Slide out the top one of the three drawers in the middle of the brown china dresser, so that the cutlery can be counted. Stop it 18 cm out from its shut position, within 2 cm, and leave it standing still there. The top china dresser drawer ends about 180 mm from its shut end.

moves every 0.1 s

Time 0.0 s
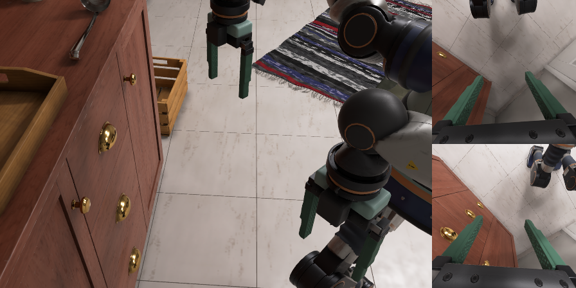C543 R508626428500600500565500424080e546562490 L542631335500600500566500424080e601582295

hold
R500503500 L500503500
R500509500e500509500 L500509500e500509500
R500514500e500515500 L500514500e500515500
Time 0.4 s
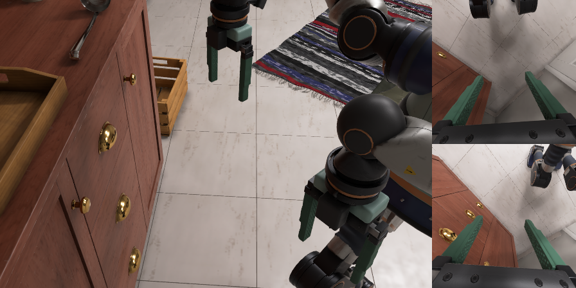C543 R508629428500600500565500424080e545563490 L542634335500600500565500424080e601584295

R500513500e500515500 L500513500e500514500
R500506500e500507500 L500506500
hold
hold
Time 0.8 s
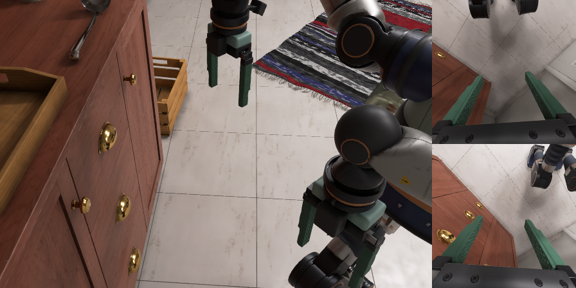C543 R508631428500600499565500424080e546567490 L542636335500600500566500424080e601587295

hold
hold
R489511499502498506500
R476523498505496512500
R470529497506493515500
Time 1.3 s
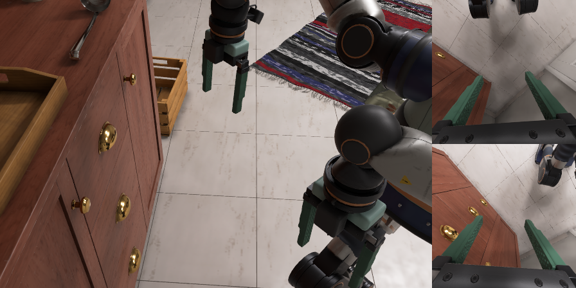C543 R503636428491600503567508426080e543567489 L542636335500600500566500424080e601587295

R469529497505491516500
R470527496505490516500
R470525495506490515500
R470524496507490515500
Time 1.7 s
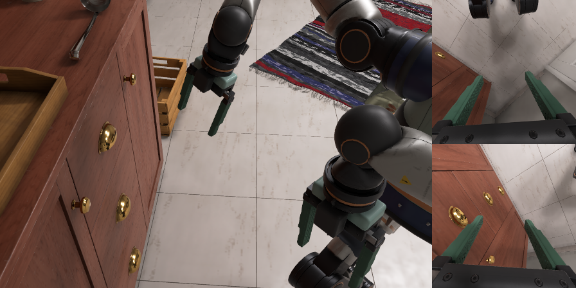C543 R490648426468595508573530438080e535569485 L542636335500600500566500424080e601587295

R470523496507489516500
R470522496506489516500e481510489
R468522496506490516500
R468521497505491516500
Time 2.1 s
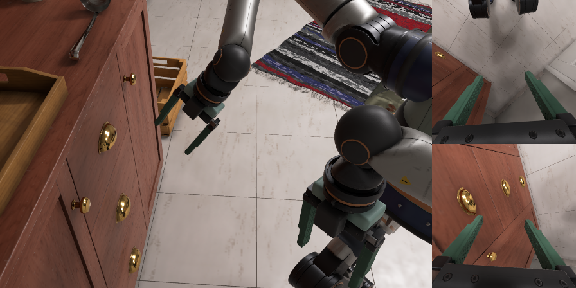C543 R479658425449585510573549452080e526575480 L542636335500600500566500424080e601587295

R468521497504491517476
R470520497503490517500
R472520498502490517500
R475518500501491518500e495534505
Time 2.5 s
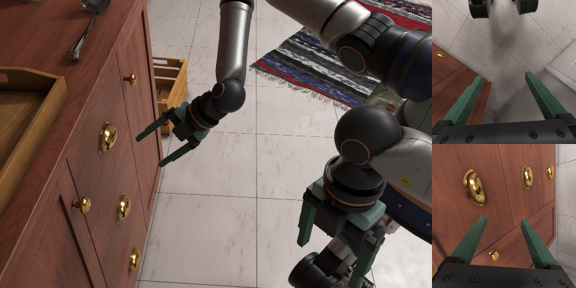C543 R464669424426568505562570466060e520588480 L542636335500600500565500424080e601587295

R478516501500491518500
R482512502500490517500
R486509504500490518500
R488508507500491518500
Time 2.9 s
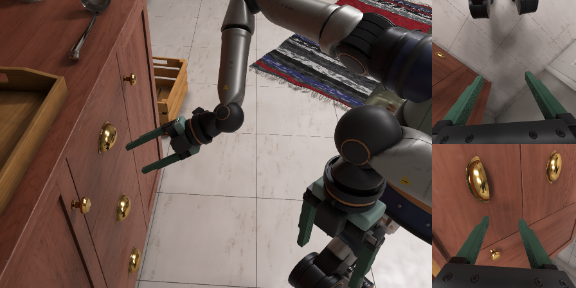C543 R456675425411546493546585474056e522603485 L542636335500600500565500424080e601588295

R490506508501493518500
R493504509501494519500
R495502510501495519500e522535509 L500500500
R495501509502496520500e519532504
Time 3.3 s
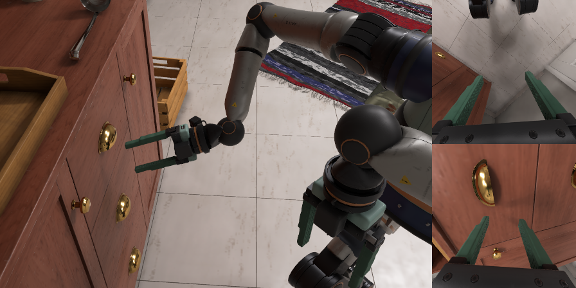C543 R453677430403521486524595479056e532621491 L542636335500600500566500424080e601588295

R496502509502497520500
R497503509502499520500
R497502508502500520500
R497502507502502520500
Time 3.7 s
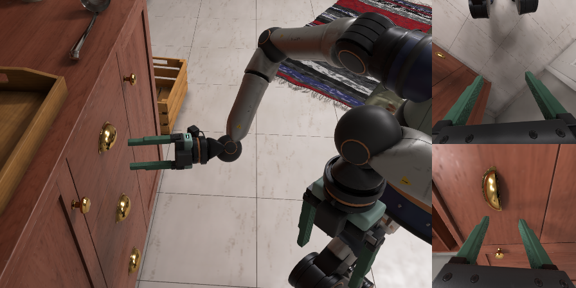C543 R451678435402492484495598482056e540638489 L542636335500600500566500424080e601588295

R497503507502503519500
R497503507502505518500
R496502507502506518500
R496502507502508518500
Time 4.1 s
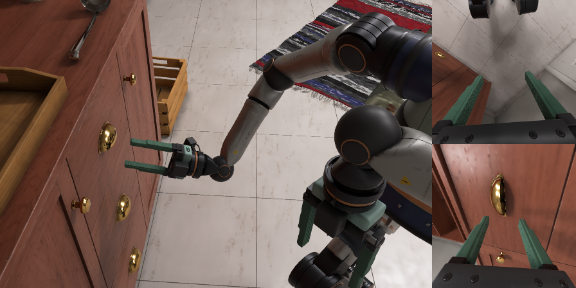C543 R450680438407466490467593487056e543652480 L542636335500600500566500424080e601588295

R497502508502509517500
R499502508503510516500
R501501508504511515500
R503501505503510513500
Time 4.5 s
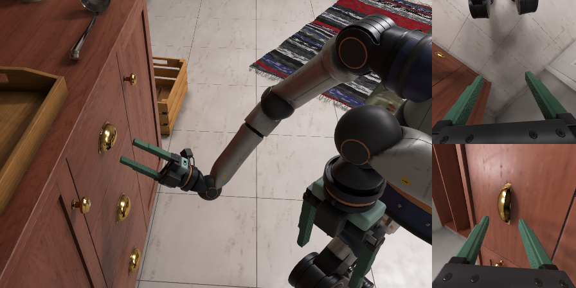C543 R449681441417444501444583497056e541663463 L542636335500600500566500424080e601588295

R504500503503509510500
R503500501502505506500
hold
hold
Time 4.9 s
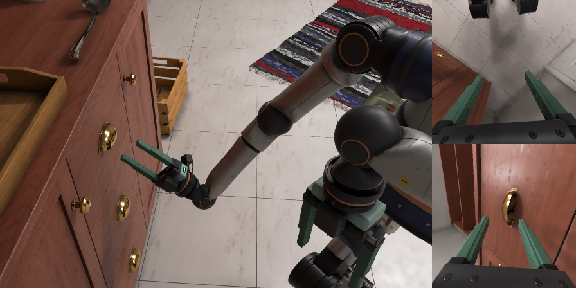C543 R451681442424435505435576504056e539665454 L542636335500600500566500424080e601588295

hold
R494496504500501499471
R487491507
R484488507
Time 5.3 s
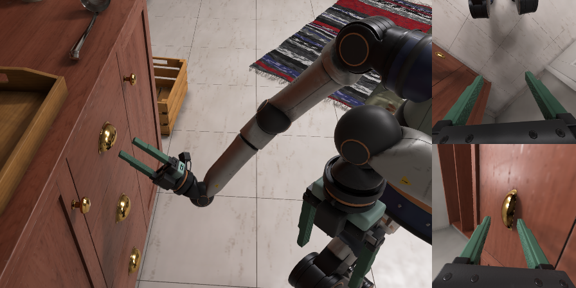C543 R449680443423436506436577505050e538664455 L542636335500600500566500424080e601588295

R483487506
R486488504
R489491502
R493494501
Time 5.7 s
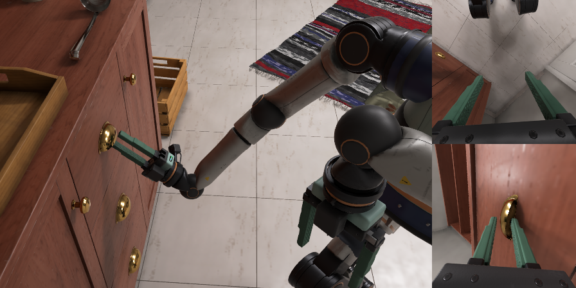C543 R442675445423436506436577505027e535662456 L542636335500600500565500424080e601588295

R496497500
R498498500
hold
hold
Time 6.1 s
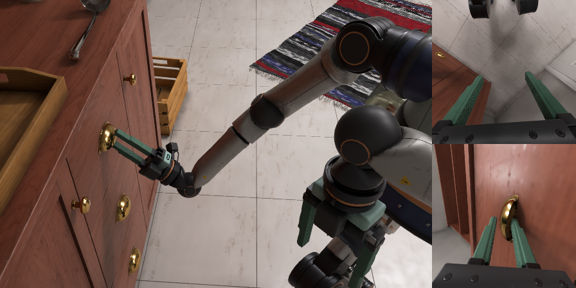C543 R441673445423436506436577504027e534661456 L542636335500600500565500424080e601588295

R500500500500500500473
hold
hold
hold
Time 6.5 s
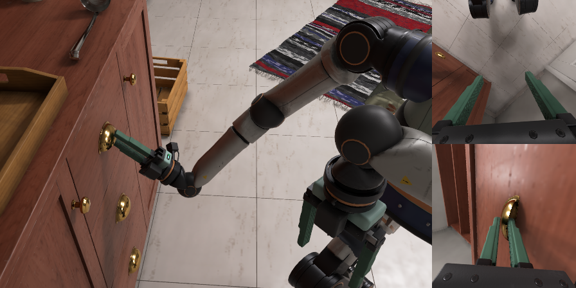C543 R441673445424436506436576505014e534661456 L542636335500600500566500424080e601588295

hold
hold
R505500500
R511499499500500499500
R523499499
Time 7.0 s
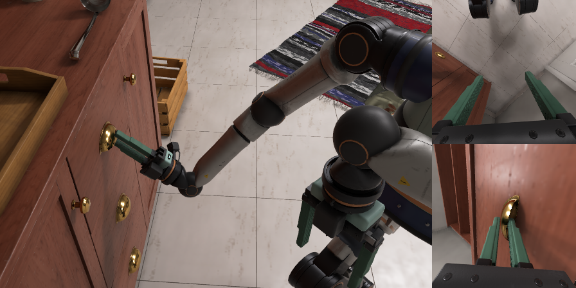C543 R441673445423436506436577505014e536661459 L542636335500600500566500424080e601588295

R533500498
R541500497
R544501497
R548501497
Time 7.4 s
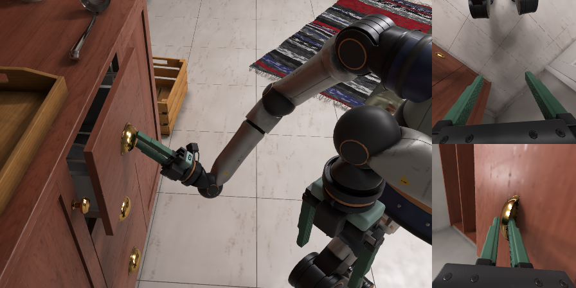C543 R456673444423436506437577505014e544661469 L542636335500600500566500424080e601588295

R550502497
R549502497500500500500
R547502497
R542503497
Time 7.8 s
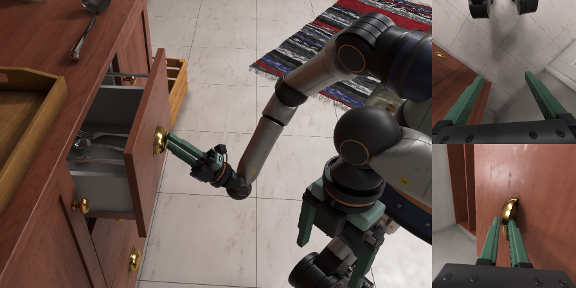C543 R475672442423436506437577505014e552660477 L542636335500600500566500424080e601588295

R535503498
R527503498
R521503499
Re510502501
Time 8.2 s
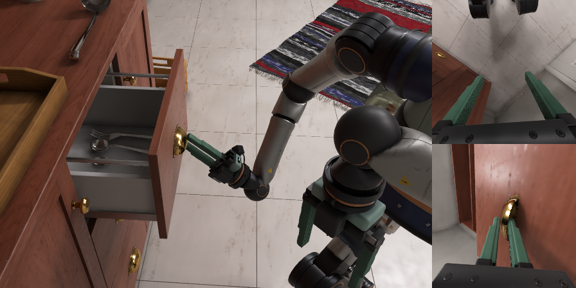C543 R485672442423436506436577505014e557659479 L542636335500600500565500424080e601588295

R508503500
hold
hold
R503502500500500500515
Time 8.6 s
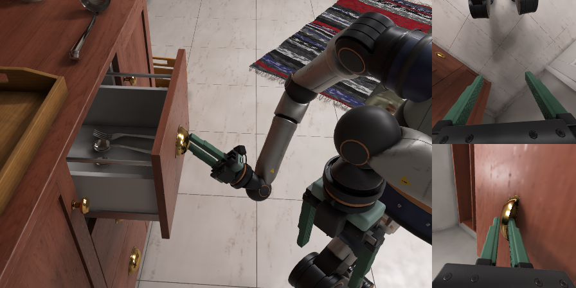C543 R485672442424436506436577505014e558660479 L542636335500600500565500424080e601588295

R501501501
R503503500
R506506500
R513511499e512507495
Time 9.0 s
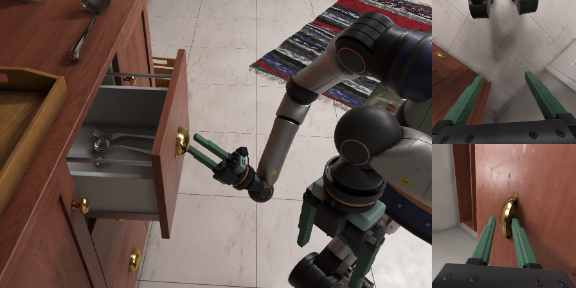C543 R488674442424436506436577505029e559660479 L542636335500600500566500424080e601588295

R520515498500500500540e520511493
R528516497500500500540e529512492
R534514497500500500540e534510492
R534510498500500500533e532506493
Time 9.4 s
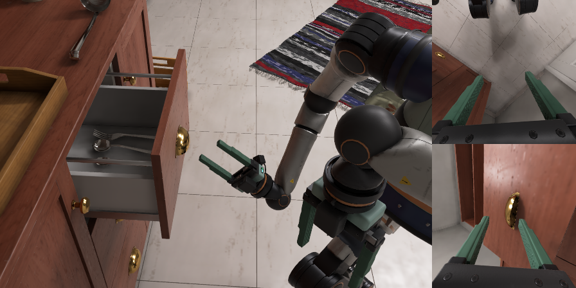C543 R501680441423436506436577505061e571665475 L542636335500600500566500424080e601588295

R526506498e521502497
R514503499
hold
hold
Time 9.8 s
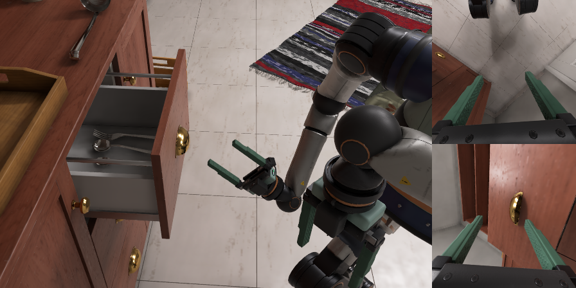C543 R506681440423436506436577505080e576666475 L542636335500600500565500424080e601588295

R500500500
hold
hold
hold
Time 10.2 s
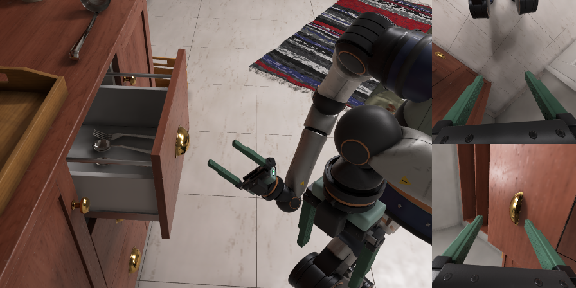C543 R506681440423436506436577505080e576666475 L542636335500600500566500424080e601588295

hold
hold
hold
hold
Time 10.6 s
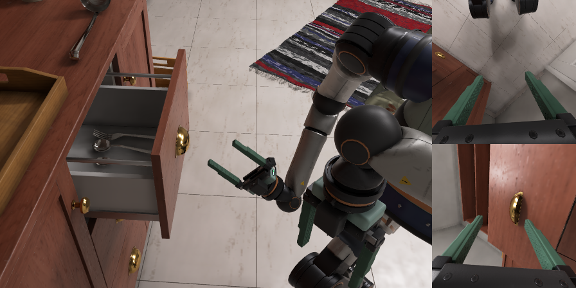C543 R506681440423436506436577505080e576666475 L542636335500600500566500424080e601588295

done
